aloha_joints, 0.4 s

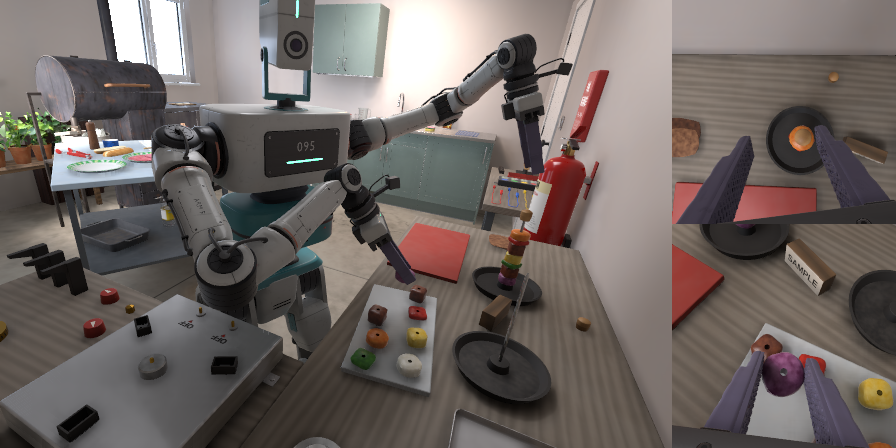R joints 65 10 -77 122 -139 86 52, 375 125 100, 40 47 -79, 76 -65 0, 42. L joints 132 66 -99 96 90 -107 -121, 472 437 334, 32 21 -93, 54 -84 0, 65. Torso joints 372. Base. Camera 762 -461 490, -68 63 -39, 66 75 6
[2.299, 1.149, -1.725, 1.674, 1.568, -1.861, -2.117, 0.50, 1.137, 0.176, -1.349, 2.125, -2.419, 1.505, 0.912, 0.33, 0.372, 0.000, 0.000, 0.000]

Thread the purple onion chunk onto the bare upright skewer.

[2.299, 1.150, -1.725, 1.674, 1.568, -1.861, -2.118, 0.50, 1.285, 0.225, -1.152, 1.971, -2.134, 1.479, 0.659, 0.31, 0.372, 0.000, 0.000, 0.000]
